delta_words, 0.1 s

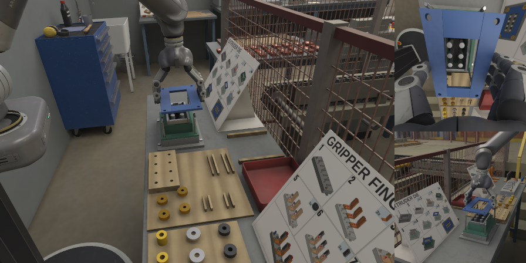R -80 396 890, 2 100 -1, 99 -2 14, 130, tips 0 -78 177, 30 75 178, 0 75 178, -30 75 178. Base. Camera 1427, -2 53 85, 100 4 0

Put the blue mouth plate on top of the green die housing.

R left 14 down 12 away 17 tipaway 0 close 15t500522503i500489502m500488502r500487501 B500500500
